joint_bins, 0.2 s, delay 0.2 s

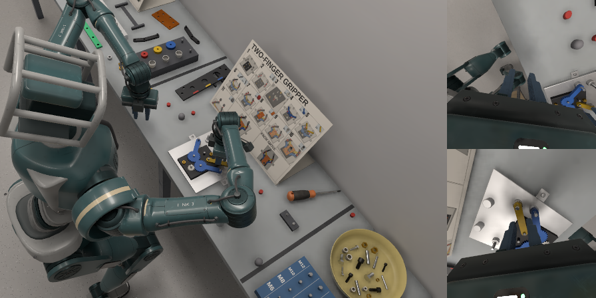R joints 106 35 -109 101 -79 78 -72, 459 -141 857, 0 0 -100, -72 -70 0, 22. L joints 118 39 -107 132 -73 77 -40, 306 117 897, 0 0 -100, 79 -61 0, 28. Torso joints 280. Base. Camera -42 -629 1995, 39 38 -84, 81 -57 13

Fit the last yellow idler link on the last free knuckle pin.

133 128 131 126 133 134 127 50 128 151 113 114 119 129 136 64 128 128 128 128
